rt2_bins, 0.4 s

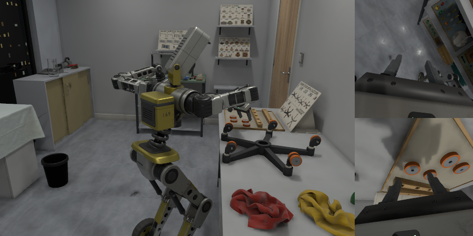R 614 -22 71, 50 1 -87, -1 100 0, 68. L 316 468 182, 37 0 -93, 0 -100 0, 62. Base. Camera -799 -1153 634, 57 76 -31, 80 -60 0

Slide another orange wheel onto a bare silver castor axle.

0 133 128 113 128 128 128 98 128 128 128 128 128 128 112 128 128 128
